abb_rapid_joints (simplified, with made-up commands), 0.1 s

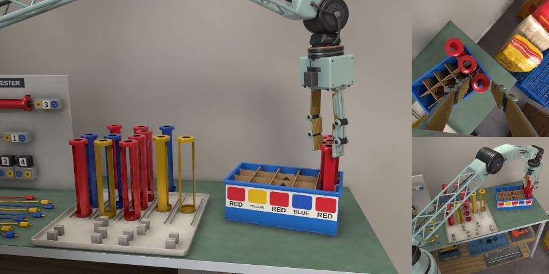R joints 8 63 48 1 63 -8, 1107 -149 1057, 10 0 -100, 0 -100 0, 69. Torso joints 239. Base. Camera 374 -948 1311, 41 89 -22, 91 -42 -1
MoveAbsJ [8.1,63.1,47.9,0.8,63.4,-8.5], v10, fine, tool0;
g_MoveTo 69.2;
Set_torso [239.5];
Set_base [0.0,0.0,0.0];

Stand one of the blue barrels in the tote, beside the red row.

Set_base [0.0,0.1,0.0];
